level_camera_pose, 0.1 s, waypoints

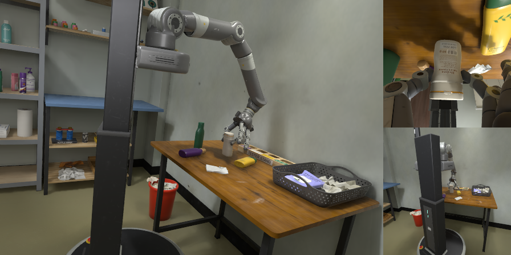R 247 304 1358, -49 81 -31, 50 -3 -86, 49, tips 0 -37 175, 30 109 169, 0 35 178, -30 107 170. Base. Camera 1162, 3 19 98, 99 -13 0
R562576589451581469550497414049t500500500i500500500m500500500r500500500 B500500500

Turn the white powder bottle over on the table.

R564576599473594480545494411035t500520494i500490506m500470490r500493504
